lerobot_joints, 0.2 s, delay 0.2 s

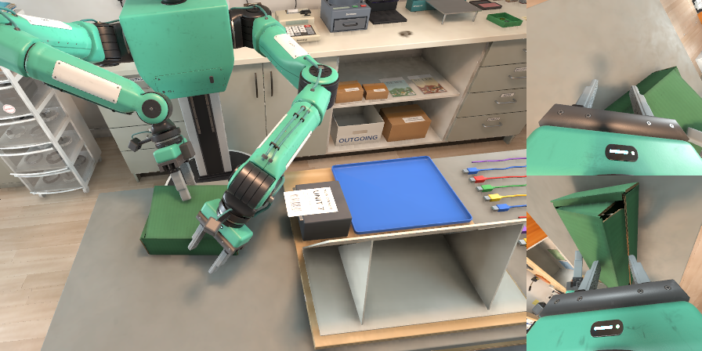R joints 119 20 -123 108 -101 49 12, 623 -22 102, 48 17 -86, -87 19 -45, 54. L joints 85 17 -87 57 110 -59 -17, 787 -1 59, 15 -59 -79, -79 -55 26, 60. Torso joints 509. Base. Camera 1164 92 659, -70 9 -71, 18 98 -5
{"right_j1.pos": 119.4, "right_j2.pos": 20.0, "right_j3.pos": -123.2, "right_j4.pos": 107.5, "right_j5.pos": -101.5, "right_j6.pos": 48.7, "right_j7.pos": 11.8, "right_grip.pos": 49, "left_j1.pos": 85.1, "left_j2.pos": 16.9, "left_j3.pos": -87.1, "left_j4.pos": 57.3, "left_j5.pos": 109.8, "left_j6.pos": -58.9, "left_j7.pos": -17.4, "left_grip.pos": 55, "t1.pos": 508.8, "forward.pos": 0.0, "left.pos": 0.0, "turn_left.pos": 0.0}

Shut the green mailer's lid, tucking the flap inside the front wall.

{"right_j1.pos": 113.7, "right_j2.pos": 22.2, "right_j3.pos": -118.1, "right_j4.pos": 98.9, "right_j5.pos": -76.5, "right_j6.pos": 52.6, "right_j7.pos": -8.2, "right_grip.pos": 48, "left_j1.pos": 87.9, "left_j2.pos": 19.7, "left_j3.pos": -86.6, "left_j4.pos": 59.8, "left_j5.pos": 111.2, "left_j6.pos": -61.5, "left_j7.pos": -16.7, "left_grip.pos": 55, "t1.pos": 511.3, "forward.pos": 0.0, "left.pos": 0.0, "turn_left.pos": 0.0}
